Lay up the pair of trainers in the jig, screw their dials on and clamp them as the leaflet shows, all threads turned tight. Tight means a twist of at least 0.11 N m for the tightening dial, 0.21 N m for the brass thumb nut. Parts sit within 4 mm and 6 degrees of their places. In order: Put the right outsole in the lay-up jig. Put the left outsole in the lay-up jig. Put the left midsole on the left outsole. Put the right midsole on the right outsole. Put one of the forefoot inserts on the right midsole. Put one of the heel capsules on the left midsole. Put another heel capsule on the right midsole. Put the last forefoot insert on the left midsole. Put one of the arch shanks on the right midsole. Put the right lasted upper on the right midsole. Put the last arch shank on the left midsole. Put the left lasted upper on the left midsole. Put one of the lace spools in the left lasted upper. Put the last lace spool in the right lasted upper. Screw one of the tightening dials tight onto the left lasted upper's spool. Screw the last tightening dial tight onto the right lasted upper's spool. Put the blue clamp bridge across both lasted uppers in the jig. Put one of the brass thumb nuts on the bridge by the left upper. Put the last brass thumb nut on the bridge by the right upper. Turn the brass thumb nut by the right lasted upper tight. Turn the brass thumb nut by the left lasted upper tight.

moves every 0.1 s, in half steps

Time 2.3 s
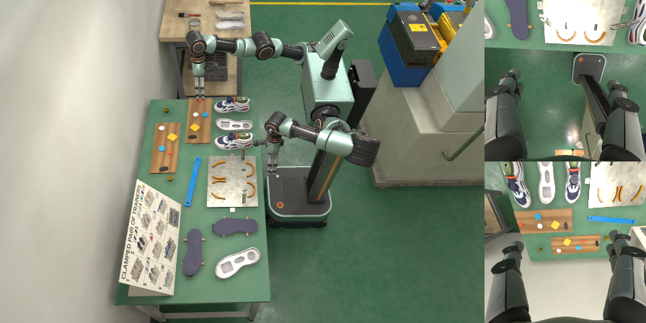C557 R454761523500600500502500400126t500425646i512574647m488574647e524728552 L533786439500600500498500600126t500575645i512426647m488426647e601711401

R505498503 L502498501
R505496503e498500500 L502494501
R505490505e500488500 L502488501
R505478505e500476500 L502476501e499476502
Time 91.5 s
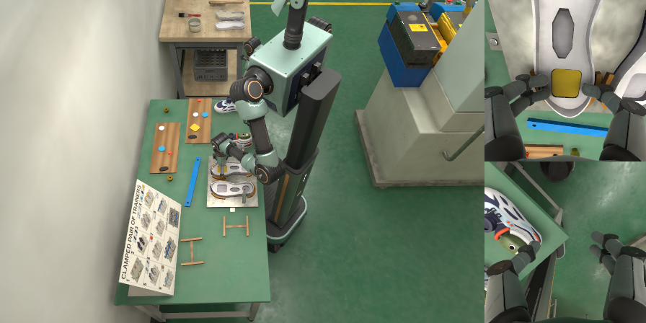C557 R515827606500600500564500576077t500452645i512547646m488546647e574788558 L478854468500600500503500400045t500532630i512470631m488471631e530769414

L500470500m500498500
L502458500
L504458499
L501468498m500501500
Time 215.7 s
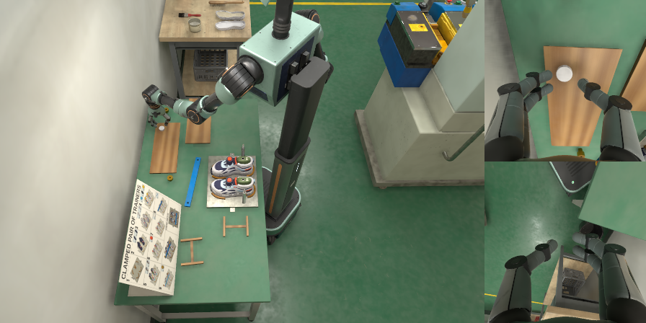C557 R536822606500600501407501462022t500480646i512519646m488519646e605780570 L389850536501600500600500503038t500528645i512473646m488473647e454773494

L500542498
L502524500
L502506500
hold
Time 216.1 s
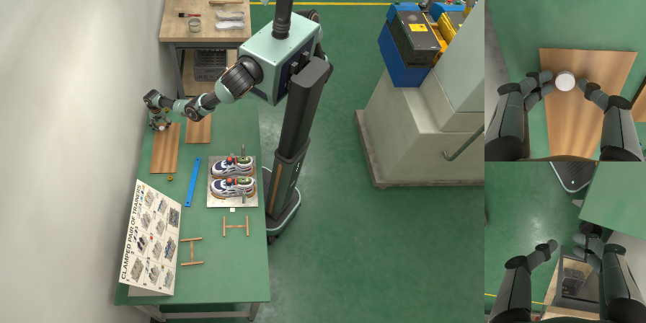C557 R536822606500600501407501462022t500480646i512519646m488519646e605780570 L389856536500600500600500503038t500528645i512473646m488474646e453771496

hold
hold
hold
Lt500495500i500504500m500505500
hold
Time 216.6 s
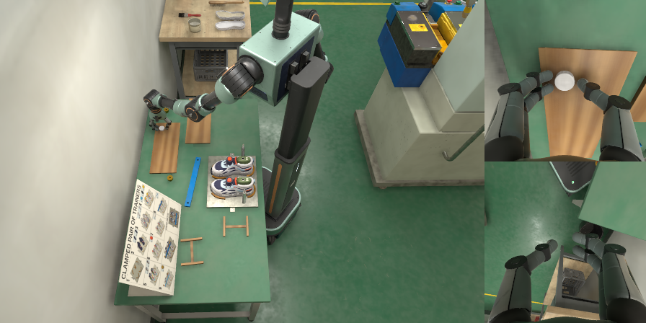C557 R536822606500600501407501462022t500480646i512519646m488519646e605780570 L389856536500600500600500503034t500526645i512474646m488475646e453771496

Li500504500
Lt500495500i500504500m500505500
Lt500495500i500504500m500505500
Li500504500
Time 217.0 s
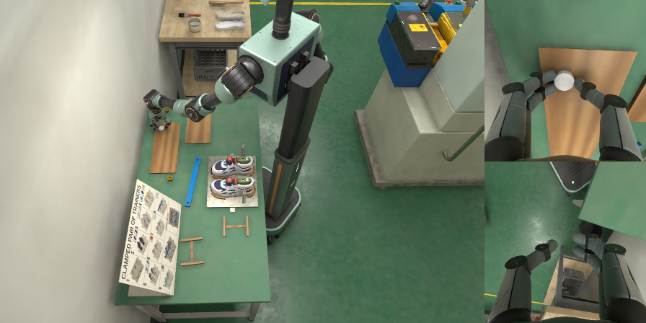C557 R536822606500600501407501462022t500480646i512519646m488519646e605780570 L389856536500600500600500503026t500521645i512478646m488480647e453771496

Lt500499500i500499500m500501500
Lt500497498i500502499m500502499
Lt500493497i500504498m500504498
Lt500494498i500504499m500504499
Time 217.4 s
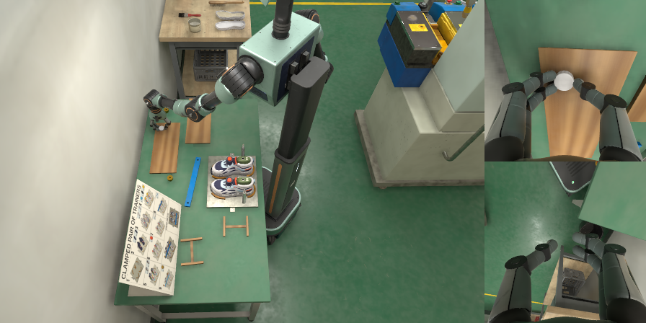C557 R536822606500600501407501462022t500480646i512519646m488519646e605780570 L389856536500600500600500503024t500520645i512478646m488480646e453771496

Lt500496499m500503499
hold
Lt500497499
hold
hold
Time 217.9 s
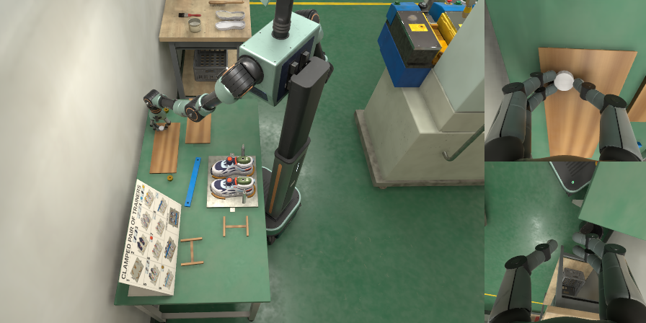C557 R536822606500600501407501462022t500480646i512519646m488519646e605780570 L389856536500600500600500503024t500520645i512479646m488480646e453771496

R473508509500490500500t500492500i500508500m500508500 L502486500
R441516520500478500500 L502474500
R412524529500466500500 L500464498
R395528535500460500500 L499462496
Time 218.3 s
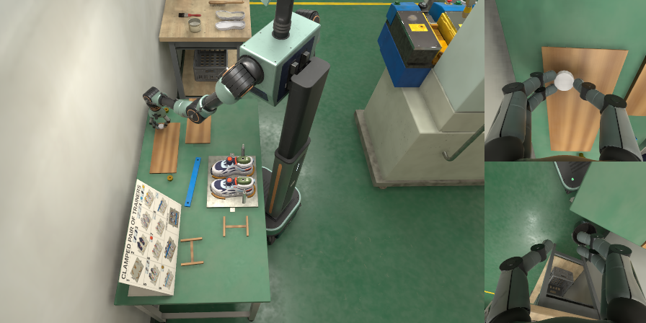C557 R522827611500600500416500446037t500472646i512526646m488526646e590786567 L389850536500600500600500503024t500520645i512479646m488480646e454772494

R388532537500456500500 L501464498
R390530537500458500500 L504474499
R390532539500458502500 L504484499
R392530538500456502500
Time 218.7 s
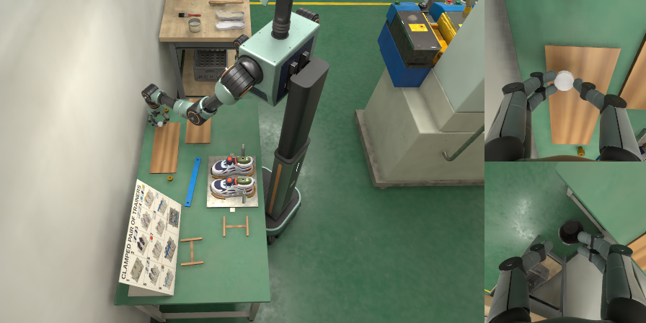C557 R498834619501600499436500423038t500472646i512527646m488527646e563788570 L389846536500600500600500503024t500520645i512479646m488480646e455774493

R390530539500456502500
R390530539502458501500
R392530536502458501500
R397530535500460502500
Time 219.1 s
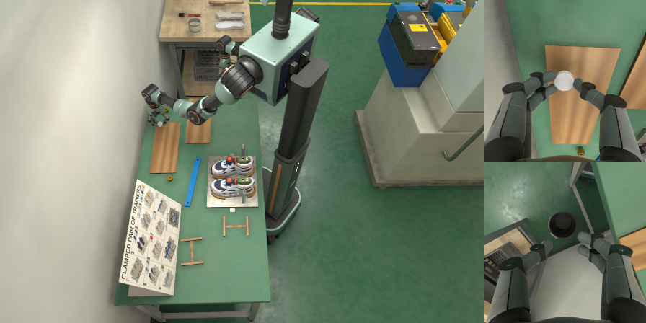C557 R475840627501600500463500407038t500472646i512527646m488527646e541782579 L389846536500600500600500503024t500520645i512479646m488480646e455774493

R417524530500468502500
R438516523500476502500
R466508514501486504500 L504496499
R491502504
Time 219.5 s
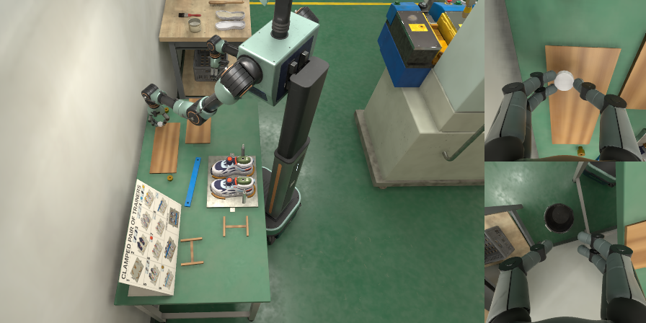C557 R463844631500600500478500403038t500472646i512527646m488527646e529774587 L389846536500600500600500503024t500520645i512479646m488480646e455774493

hold
R504498499500500500500
hold
R502498500
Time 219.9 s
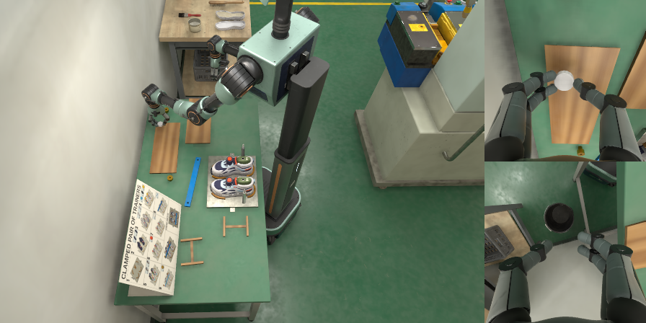C557 R463844631500600500478500402038t500472646i512527646m488527646e529774587 L389846535500600500600500503024t500520645i512479646m488480646e455774493

hold
hold
L504496499
hold
hold
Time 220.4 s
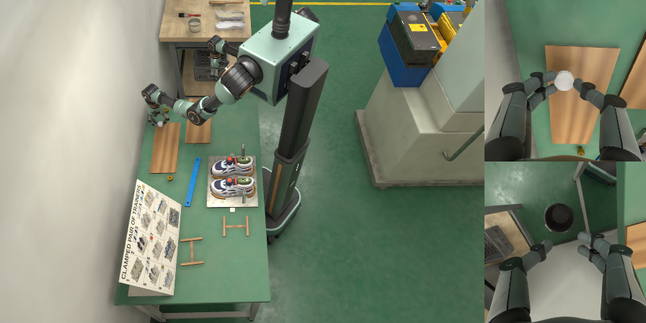C557 R463844631500600500478500403038t500472646i512527646m488527646e529774587 L389846536500600500600500503024t500520645i512479646m488480646e455774493

hold
B499500503
B496501512
B492501526
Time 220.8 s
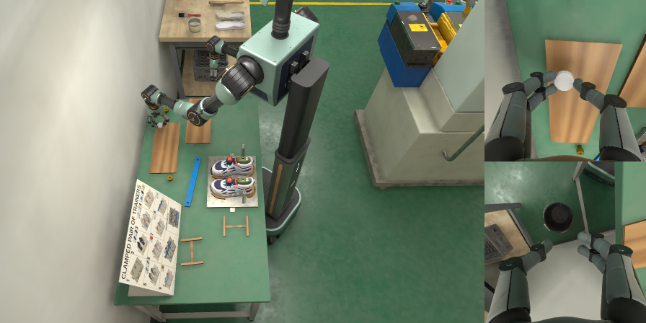C557 R461844629500600499480499402038t500472646i512527646m488527646e528774586 L389846532500600500600500505024t500520645i512479646m488480646e456774491

B487500541
R504494493 B483500554
B480500565
B478501571
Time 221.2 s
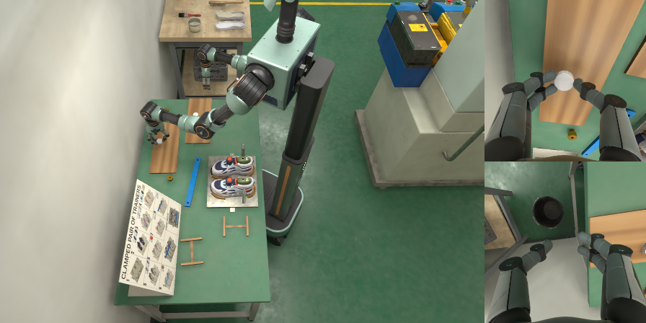C557 R451844612500600500494500400038t500472646i512527646m488527646e523774578 L392846506500600500598500519024t500520645i512479646m488480646e465774474

B477500575
B477500576
B478500573
L503496503 B480500566
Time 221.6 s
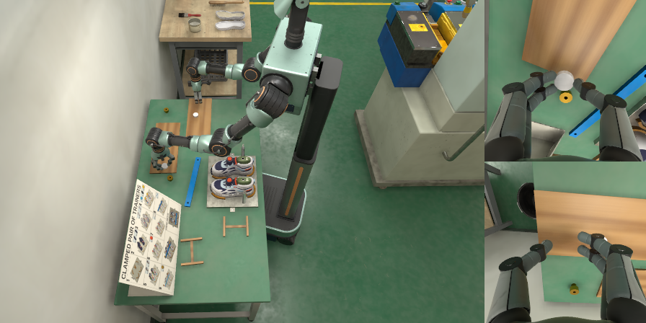C557 R438844579500600500517500402038t500472646i512527646m488527646e516774566 L406846462500600500591500542024t500520645i512479646m488480646e482774451

B482500559
B485500549
B490501534
B495501519
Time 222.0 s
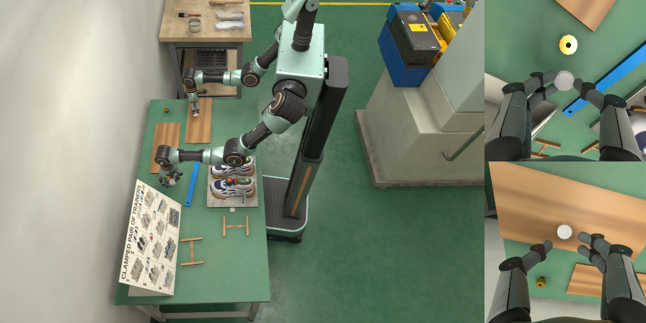C557 R434844561500600500530500405038t500472646i512527646m488527646e513774557 L418846441500600500585500553024t500520645i512479646m488480646e496774439

hold
hold
hold
hold
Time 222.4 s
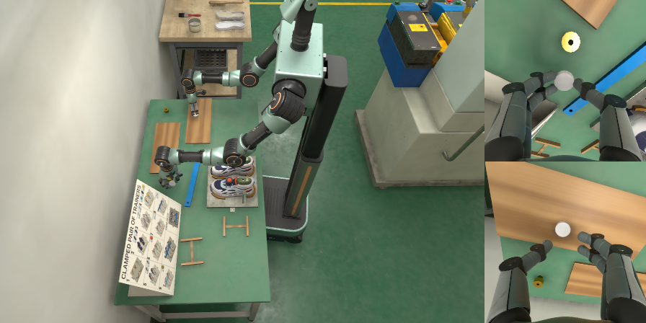C557 R433844561500600500530500405038t500472646i512527646m488527646e513774556 L417846441500600500585500553024t500520645i512479646m488480646e497774438

R506496499
hold
hold
hold
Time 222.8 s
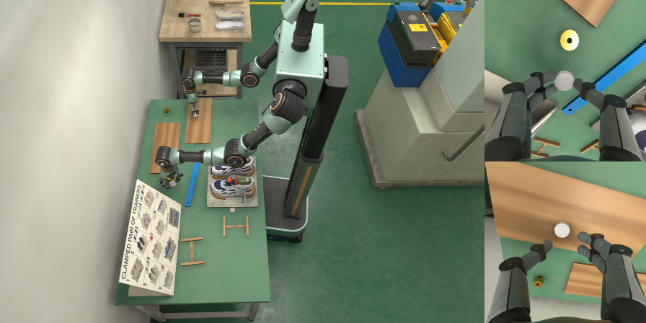C557 R434844561500600500530500405038t500472646i512527646m488527646e513774556 L418846441500600500585500553024t500520645i512479646m488480646e497774438

hold
hold
R507508511500502500500
R511518520500504500500
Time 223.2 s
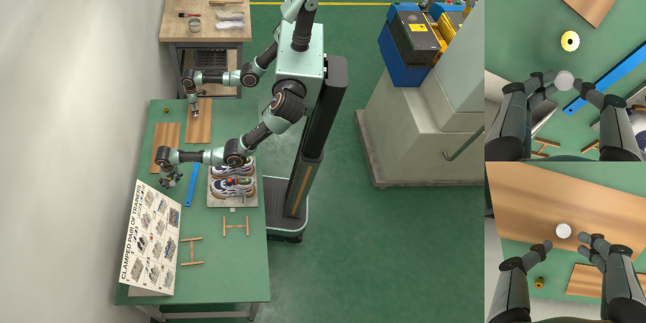C557 R434845562501600500529500404038t500472646i512527646m488527646e513774557 L418846441500600500585500553024t500520645i512479646m488480646e497774438

R510514516
R504504507
hold
hold
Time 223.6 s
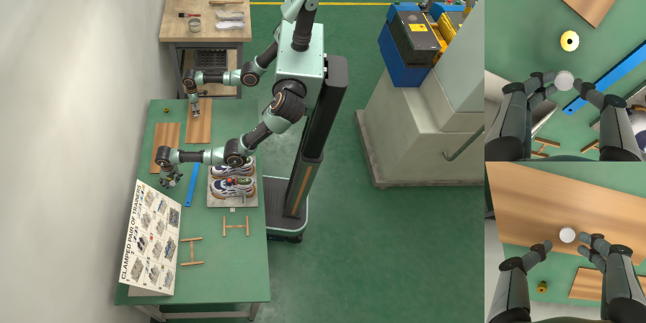C557 R435847564500600500528500404038t500472646i512527646m488527646e513775558 L418846441500600500585500553024t500520645i512479646m488480646e497774438

hold
hold
hold
R503520497500500502500
R505542495
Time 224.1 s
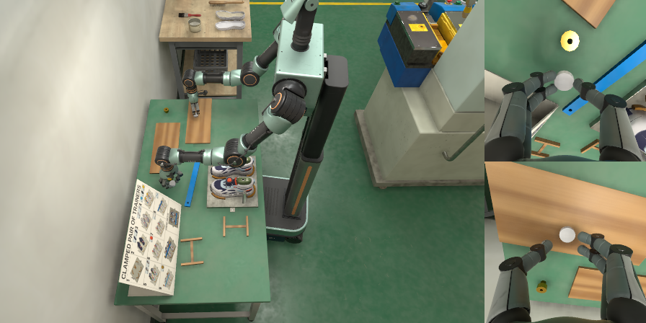C557 R435848563500600500528500404038t500472646i512527646m488527646e513774558 L418846441500600500585500553024t500520645i512479646m488480646e497774438

R503546497
R502534500
R502518501
hold
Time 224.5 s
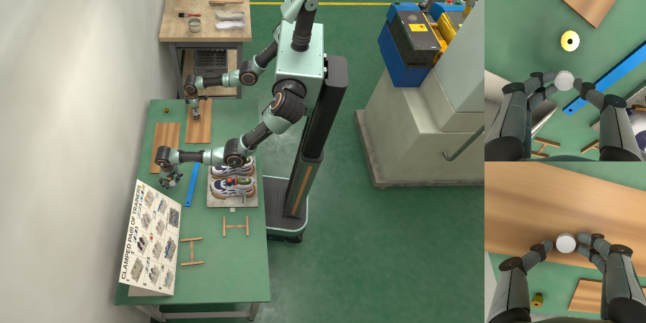C557 R435856563500600500528500404038t500472646i512527646m488527646e511773559 L418846441500600500585500553024t500520645i512479646m488480646e497774438

hold
hold
hold
Rt500505500i500496500m500495500
hold
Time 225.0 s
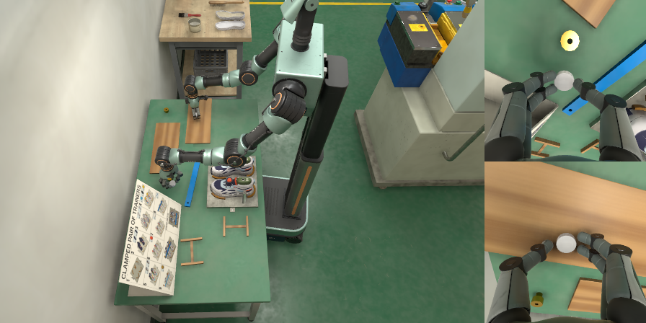C557 R435856563500600500528500404035t500473646i512525646m488525646e511773559 L418846441500600500585500553024t500520645i512479646m488480646e497774438

Rt500505500i500496500
Rt500506500i500496500m500495500
Rt500505500i500496500m500495500
Rt500506500i500496500
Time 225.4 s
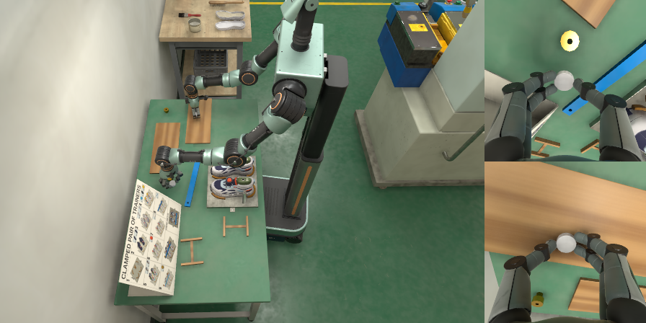C557 R435856563500600500528500404026t500478646i512521646m488521647e511773559 L418846441500600500585500553024t500520645i512479646m488480646e497774438

Rt500501499i500496500m500501500
Rt500504498i500499499m500498499
Rt500507498i500497499m500495499
Rt500508498i500497499m500494499
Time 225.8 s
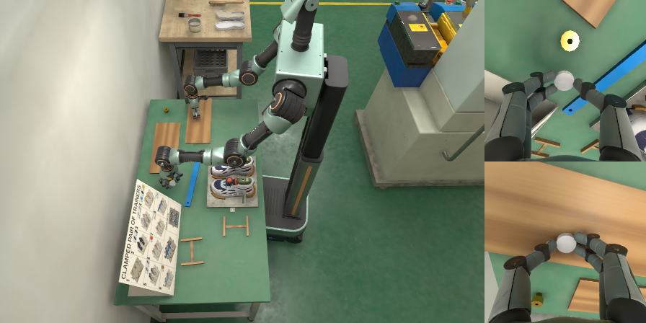C557 R435856563500600500528500404024t500479645i512521646m488520647e511773559 L418846441500600500585500553024t500520645i512479646m488480646e497774438

Rt500507498m500495499
Ri500495499
hold
hold
R502480500 L529488499500478500500
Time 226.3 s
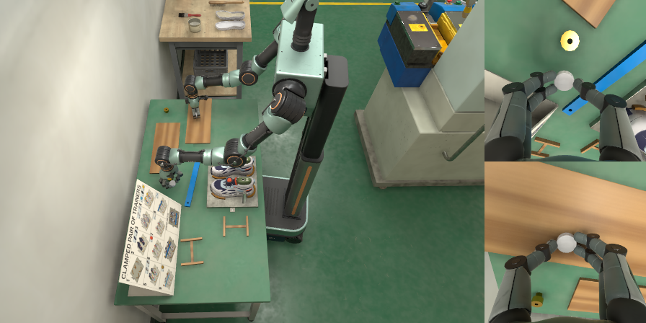C557 R435856563500600500528500404023t500480645i512521646m488520647e511773559 L418846441500600500584500554024t500520645i512479646m488480646e497774438

R502464500 L559476498500456500500
R504468499 L588466497500436500500i500504499m500503499
L600458496500422500500t500495499i500505499m500504499
L608456495500414500500
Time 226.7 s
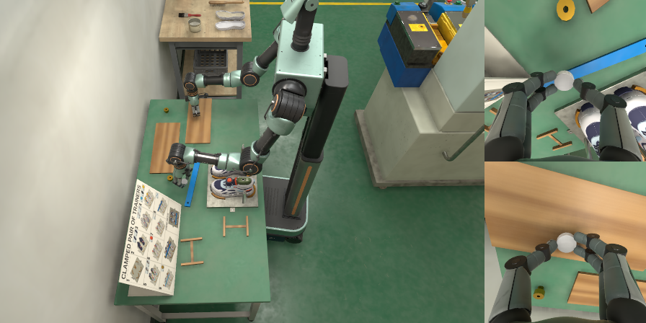C557 R435851563500600500528500404023t500480645i512521647m488520647e513775558 L436839441500600500549500587024t500520645i512479646m488481646e513782434

R500496502 L608456497500414500500
L613456498501410498500m500504499
L613454498501408498500
L610456496500412498500
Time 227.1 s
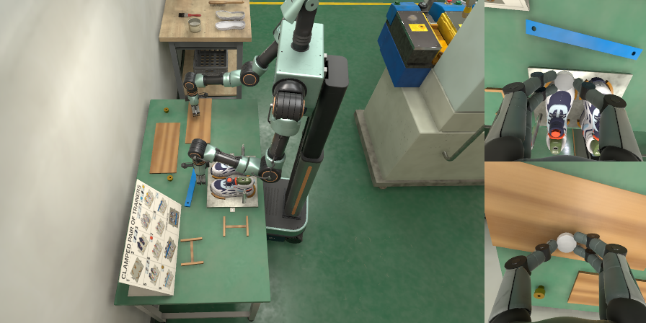C557 R435851563500600500528500404023t500480645i512521647m488520647e513774558 L459830440499600500487500599024t500520645i512479646m488481646e534786427

L614456495500410498500
R504498499 L612456496502412500500
L608456497502414500500
L588464497501430498500
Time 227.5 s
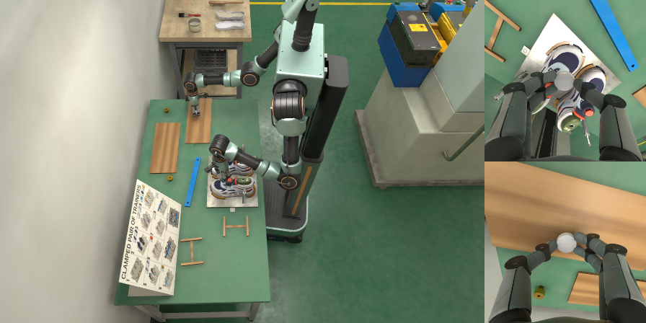C557 R435851563500600500528500404023t500480645i512521647m488520647e513774558 L481821439499600500432499574024t500520645i512479646m488481646e553784418

L567474498500446498500
L537486499500470498500
hold
hold
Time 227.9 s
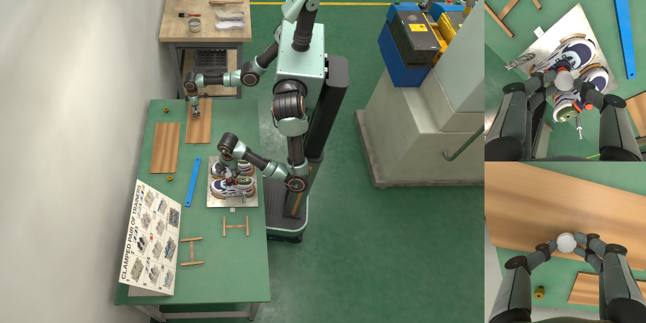C557 R435851563500600500528500404023t500480645i512521647m488520647e513774558 L487818439500600500420500560024t500520645i512479646m488481646e560781413

hold
hold
hold
hold
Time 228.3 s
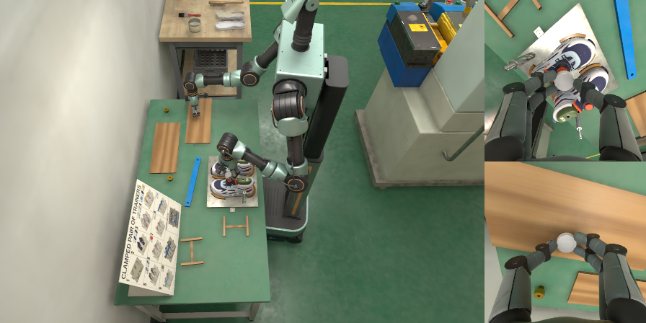C557 R435851563500600500528500404023t500480645i512521647m488520647e513774558 L487818439500600500420500560024t500520645i512479646m488481646e560781413

hold
hold
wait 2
R500498502
hold
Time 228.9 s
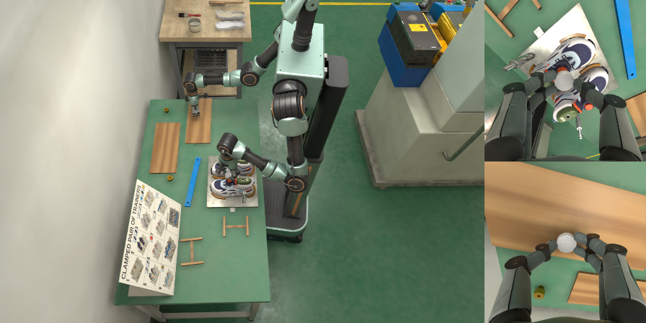C557 R435851563500600500528500404023t500480645i512521647m488520647e513774558 L487818439500600500420500560024t500520645i512479646m488481646e560781413

R500498502
hold
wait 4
L508524500
L510548500
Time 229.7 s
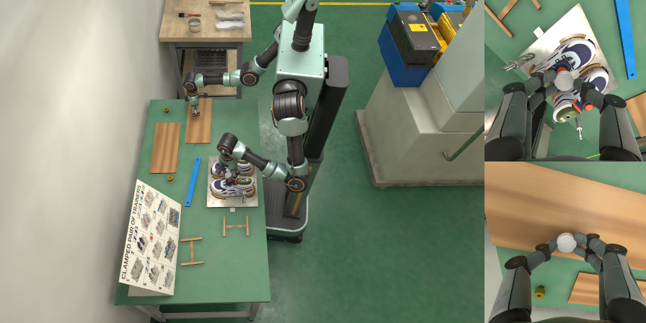C557 R435851563500600500528500404023t500480645i512521647m488520647e512774558 L487819439500600500420500560024t500520645i512479646m488481646e561781414

L510548500
L506534499
L502518500
hold
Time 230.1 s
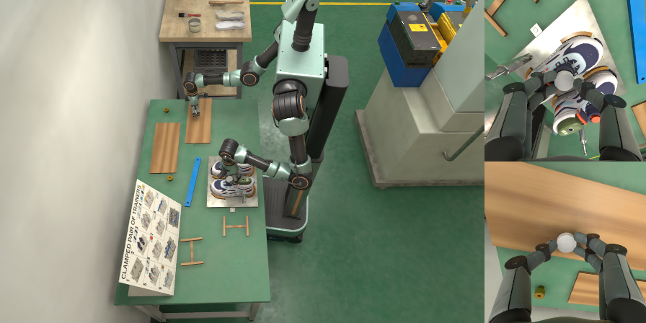C557 R435851563500600500528500404023t500480645i512521647m488520647e512774558 L488828439500600500420500560023t500521645i512479646m488481646e564781416

hold
hold
hold
L502500501500532500500
L502500501500568500500
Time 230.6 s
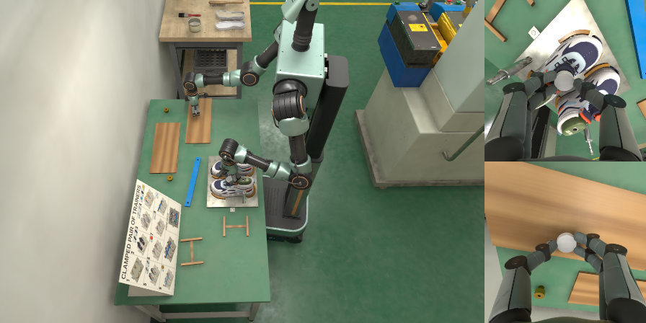C557 R435851563500600500528500404023t500480645i512521647m488520647e512774558 L489828439500600500429500571023t500520645i512479646m488481646e564781417

L502500501500596500500
L502500501500612500500
L502500501500618500500
Rt500505499i500495498m500494498 L504500499500622500500
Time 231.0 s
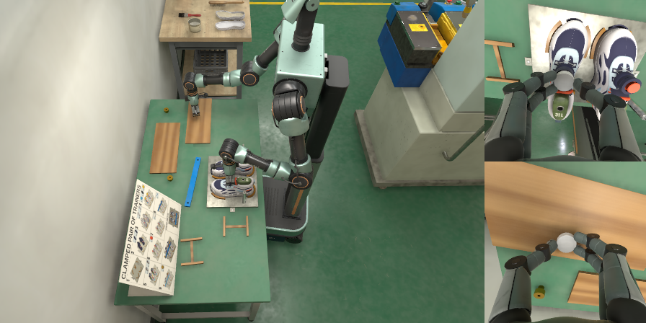C557 R435851563500600500528500404023t500480645i512521646m488520647e512774558 L489828439500600500500500600023t500520645i512479646m488481646e564781417

L504500499500618500500
L504500499500622500500
L504500501500622500500
L504500501502622500500
